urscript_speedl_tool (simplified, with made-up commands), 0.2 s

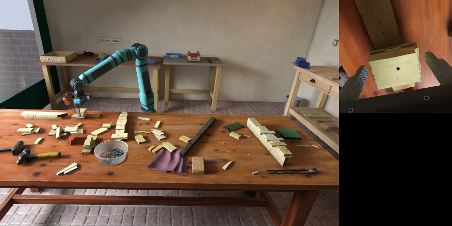R -645 727 1470, 0 100 0, -1 0 -100, 101. Base. Camera 1543, 2 44 90, 100 -4 0

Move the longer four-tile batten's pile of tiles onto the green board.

speedl(in_tool([-0.005, 0.000, 0.037, 0.00, 0.00, 0.00]), a=5)
rq_move(20)
set_base([0.000, 0.000, 0.00])
